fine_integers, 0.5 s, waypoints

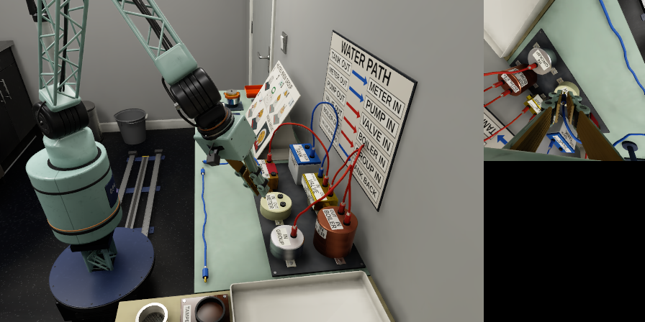R 690 -450 131, 45 10 -89, -69 67 -28, 13. Camera 554 -1172 701, 10 83 -55, 99 -12 0
68956,-44965,13057,-11058,24268,-1399,1335

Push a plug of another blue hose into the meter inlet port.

74032,-40259,13308,-5335,25177,-1,0
